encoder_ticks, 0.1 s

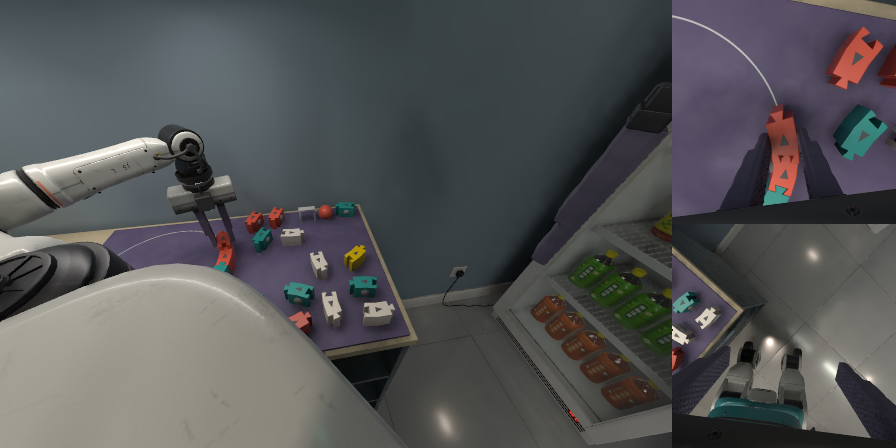R joints 135 18 -98 90 -47 97 -108, 371 -42 336, 0 0 -100, 0 -100 0, 128. L joints 97 118 -96 109 -93 93 65, 215 589 66, -1 0 -100, 96 -28 -1, 32. Torso joints 388. Base. Head 46 40. Camera 129 61 487, 53 55 -64, 72 -70 0
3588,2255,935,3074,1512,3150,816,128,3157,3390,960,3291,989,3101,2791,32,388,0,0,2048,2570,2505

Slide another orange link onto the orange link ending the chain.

3588,2255,935,3074,1513,3150,816,128,3156,3392,936,3290,981,3077,2783,21,388,0,0,2048,2570,2505
